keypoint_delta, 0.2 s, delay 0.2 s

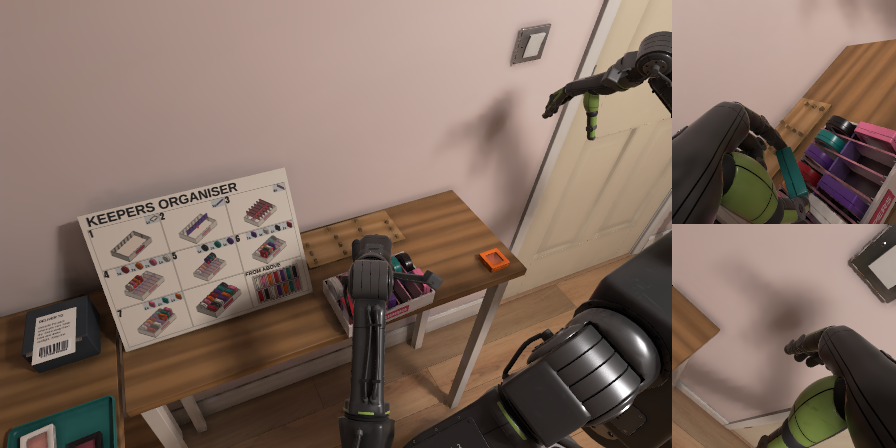R 540 543 909, 0 100 0, -54 0 84, 96, tips 15 -12 123, 21 106 124, 4 106 125, -13 107 122, -28 104 102. L 87 704 606, 6 95 31, -9 31 -95, 33, tips 15 -13 124, 15 -76 125, 7 -45 63, -10 -42 56, -22 -41 51. Base. Camera 1621, 0 69 73, 100 1 0

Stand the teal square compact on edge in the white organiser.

R500500500 L510499519549491497529508470t501484498i502515497m500500500r500500500l500500500 B500500500
